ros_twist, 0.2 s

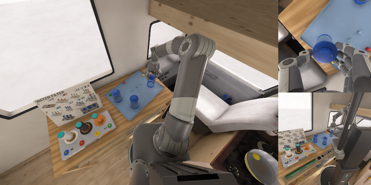R 667 -9 191, 0 0 -100, 6 100 0, 78, tips 0 -50 176, 30 41 178, 0 51 178, -30 40 178. Base. Camera 10 153 898, 55 -2 -84, -5 -100 0

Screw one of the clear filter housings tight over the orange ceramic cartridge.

twist: {linear: {x: 0.000, y: 0.001, z: 0.026}, angular: {x: 0.00, y: 0.00, z: 0.00}}
gripper: {position: 0.063}
thumb: {thumb_x: 0.000, thumb_y: 0.000, thumb_z: 0.000}
index: {index_x: 0.000, index_y: 0.000, index_z: 0.000}
middle: {middle_x: 0.000, middle_y: 0.000, middle_z: 0.000}
ring: {ring_x: 0.000, ring_y: 0.000, ring_z: 0.000}
cmd_vel: {linear: {x: 0.000, y: 0.000}, angular: {z: 0.00}}
